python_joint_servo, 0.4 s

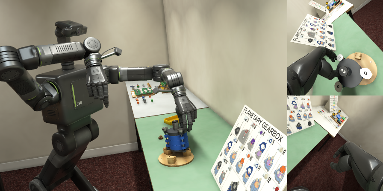R joints 142 44 -112 117 -88 100 -71, 414 -227 347, 2 1 -100, 70 -71 1, 7, tips 15 31 125, 16 63 126, 6 44 74, -10 40 66, -22 40 59. L joints 86 36 -83 89 77 -56 14, 564 92 142, 0 0 -100, -75 66 0, 34, tips 15 -22 124, 23 -71 125, 6 -71 125, -10 -40 66, -22 -39 59. Torso joints 294. Base. Camera 1139 -1040 628, -55 80 -24, 84 53 -12
right.servo_j([2.476, 0.764, -1.946, 2.050, -1.542, 1.754, -1.231])
right.gripper.move(0.007)
right.move_thumb(0.015, 0.031, 0.125)
right.move_index(0.016, 0.063, 0.126)
right.move_middle(0.006, 0.044, 0.074)
right.move_ring(-0.010, 0.040, 0.066)
right.move_little(-0.022, 0.040, 0.059)
left.servo_j([1.500, 0.633, -1.457, 1.559, 1.339, -0.986, 0.236])
left.gripper.move(0.034)
left.move_thumb(0.015, -0.022, 0.124)
left.move_index(0.023, -0.071, 0.125)
left.move_middle(0.006, -0.071, 0.125)
left.move_ring(-0.010, -0.040, 0.066)
left.move_little(-0.022, -0.039, 0.059)
torso.move(0.294)
base.move(0.000, 0.000, 0.000)

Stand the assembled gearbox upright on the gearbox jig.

right.servo_j([2.390, 0.633, -1.900, 2.148, -1.593, 1.641, -0.885])
right.gripper.move(0.000)
right.move_thumb(0.015, 0.039, 0.124)
right.move_index(0.017, 0.053, 0.124)
right.move_ring(-0.010, 0.040, 0.065)
right.move_little(-0.021, 0.039, 0.059)
left.servo_j([1.494, 0.634, -1.459, 1.561, 1.335, -0.978, 0.236])
left.move_thumb(0.016, -0.023, 0.124)
left.move_middle(0.007, -0.070, 0.125)
left.move_little(-0.021, -0.039, 0.060)
